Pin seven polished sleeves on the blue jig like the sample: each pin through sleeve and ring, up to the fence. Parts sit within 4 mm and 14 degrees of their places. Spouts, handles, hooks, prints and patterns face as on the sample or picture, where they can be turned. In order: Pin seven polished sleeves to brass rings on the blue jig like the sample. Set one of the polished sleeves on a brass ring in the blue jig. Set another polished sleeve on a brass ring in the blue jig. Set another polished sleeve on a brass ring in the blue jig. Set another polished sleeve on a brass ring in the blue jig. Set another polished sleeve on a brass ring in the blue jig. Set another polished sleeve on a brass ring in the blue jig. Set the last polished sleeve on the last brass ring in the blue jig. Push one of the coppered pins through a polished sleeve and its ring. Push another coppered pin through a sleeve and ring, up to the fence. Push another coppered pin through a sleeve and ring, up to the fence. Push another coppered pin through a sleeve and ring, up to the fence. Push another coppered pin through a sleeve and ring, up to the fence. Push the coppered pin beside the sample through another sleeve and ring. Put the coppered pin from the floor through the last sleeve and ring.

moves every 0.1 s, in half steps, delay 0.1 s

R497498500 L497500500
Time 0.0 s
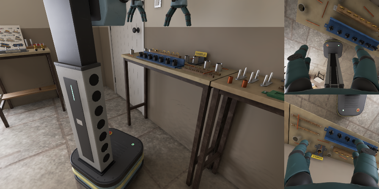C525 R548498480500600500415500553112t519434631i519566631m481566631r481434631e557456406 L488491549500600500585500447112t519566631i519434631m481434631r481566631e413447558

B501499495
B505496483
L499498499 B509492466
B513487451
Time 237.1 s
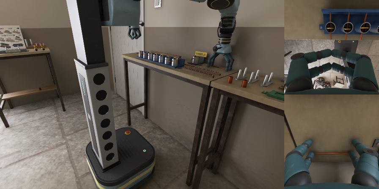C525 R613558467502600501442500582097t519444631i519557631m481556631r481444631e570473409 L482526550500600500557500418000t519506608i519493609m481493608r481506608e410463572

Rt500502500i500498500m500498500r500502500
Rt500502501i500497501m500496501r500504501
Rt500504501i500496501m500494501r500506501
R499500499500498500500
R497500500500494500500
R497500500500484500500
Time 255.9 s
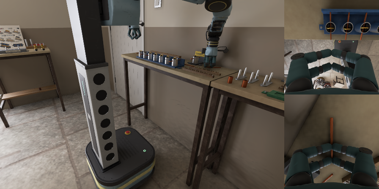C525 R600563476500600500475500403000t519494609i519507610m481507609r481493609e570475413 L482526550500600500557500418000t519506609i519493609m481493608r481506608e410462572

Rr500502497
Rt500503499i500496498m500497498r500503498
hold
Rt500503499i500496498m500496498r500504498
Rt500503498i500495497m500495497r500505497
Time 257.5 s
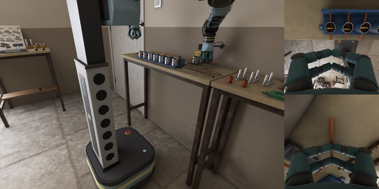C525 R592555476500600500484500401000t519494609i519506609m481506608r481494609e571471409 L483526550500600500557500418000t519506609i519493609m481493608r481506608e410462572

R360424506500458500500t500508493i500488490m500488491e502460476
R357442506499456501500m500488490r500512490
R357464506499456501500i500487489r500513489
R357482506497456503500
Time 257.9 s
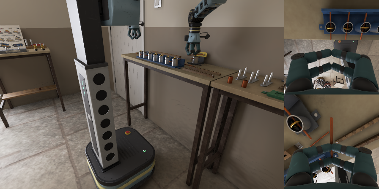C525 R573544477501600501505501400000t519494609i519506609m481506609r481494609e571465404 L482526550500600500557500418000t519506609i519493609m481493608r481506608e410462572

R356492507500456503500
R356496507500456503500
R354498506500456503500
R360500506499456501500e498504572
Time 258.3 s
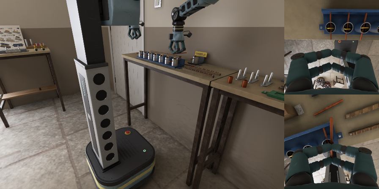C525 R546542479501600500533500406000t519494609i519506609m481506609r481494609e571465409 L482526550500600500557500418000t519506609i519493609m481493608r481506608e410462572

R366500506499458501500
R385500503500464503500
R412500502500474503500
R446506500501484501500
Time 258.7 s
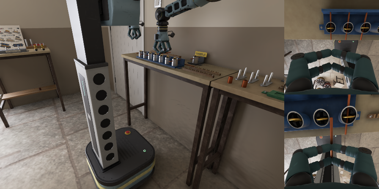C525 R525542480501600500553500415000t519494609i519506609m481506609r481494609e570465421 L482526550500600500557500418000t519506609i519493609m481493608r481506608e410462572

R473518498
R490536499
R496554499
R497556497
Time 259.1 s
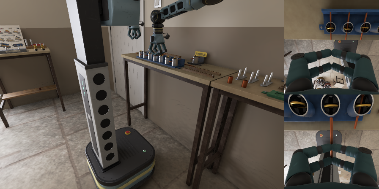C525 R521545481500600500557500418000t519494609i519506609m481506609r481494609e569468426 L482526550500600500557500418000t519506609i519493609m481493608r481506608e410462572

R500544497
R500528497
hold
hold
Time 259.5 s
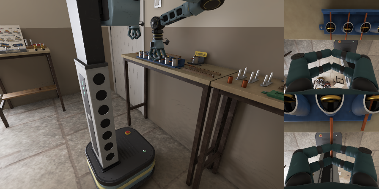C525 R520553481500600500558500418000t519494609i519506609m481506609r481494609e569472427 L482526550500600500557500418000t519506609i519493609m481493608r481506608e410462572

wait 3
R501498501
R504500504
R507500507
R510500507
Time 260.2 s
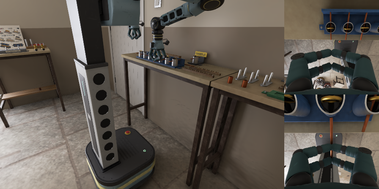C525 R521553481500600500557500418000t519494609i519506609m481506609r481494609e569472427 L482526550500600500557500418000t519506609i519493609m481493608r481506608e410462572

R510498507
R511498506
R511498506
R511500506
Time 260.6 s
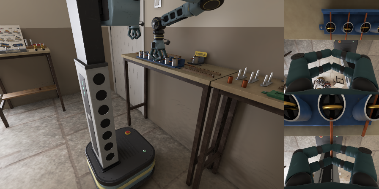C525 R522553483500600500558500418000t519494609i519506609m481506609r481494609e569472427 L482526550500600500557500418000t519506609i519493609m481493608r481506608e410462572

R511500506
R511500506
R511498506
R511498506
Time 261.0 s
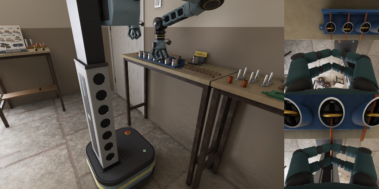C525 R524553484500600500558500418000t519494609i519506609m481506609r481494609e569472427 L482526550500600500557500418000t519506609i519493609m481493608r481506608e410462572

R511498506
R511500506
R511500506
R508500506
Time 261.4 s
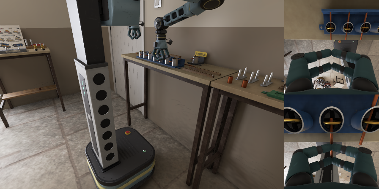C525 R526553485500600500558500418000t519494609i519506609m481506609r481494609e569472427 L482526550500600500557500418000t519506609i519493609m481493608r481506608e410462572

R508498506
R508498506
R511498506
R511500506
